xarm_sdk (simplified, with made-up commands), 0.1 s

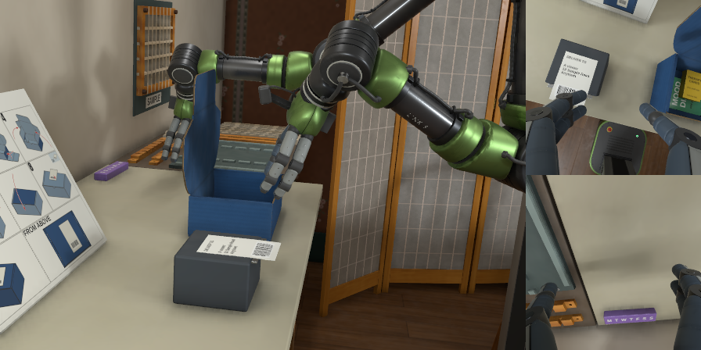R 719 -302 871, 14 -1 -99, 4 100 0, 126, tips 0 -86 139, 12 84 140, -12 85 140. L 424 248 964, 41 1 -91, 18 -98 7, 73, tips 0 46 145, 12 -45 147, -12 -45 146. Base. Camera 321 1221 1209, 12 -96 -24, -99 -14 6
right.set_servo_cartesian([719.1, -302.4, 870.9, -179.8, 7.9, 177.6])
right.set_gripper_position(850)
right.move_thumb(0.0, -85.6, 139.1)
right.move_index(11.5, 84.3, 140.4)
right.move_middle(-11.5, 84.8, 140.3)
left.set_servo_cartesian([423.9, 247.9, 964.2, 175.8, -23.6, 11.9])
left.set_gripper_position(495)
left.move_thumb(0.0, 45.6, 145.2)
left.move_index(11.5, -44.8, 146.6)
left.move_middle(-11.5, -45.1, 146.3)
base.move(0.0, 0.0, 0.0)

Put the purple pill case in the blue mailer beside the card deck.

right.set_servo_cartesian([718.9, -302.9, 871.0, -179.9, 8.0, 177.6])
right.move_thumb(0.0, -85.8, 139.0)
right.move_index(11.5, 84.5, 140.2)
right.move_middle(-11.5, 85.0, 140.2)
left.set_servo_cartesian([423.5, 247.5, 964.3, 175.8, -23.6, 11.9])
left.set_gripper_position(498)
left.move_thumb(0.0, 45.8, 145.2)
left.move_index(11.5, -45.2, 146.5)
left.move_middle(-11.5, -45.2, 146.3)
base.move(21.1, 2.9, -0.1)
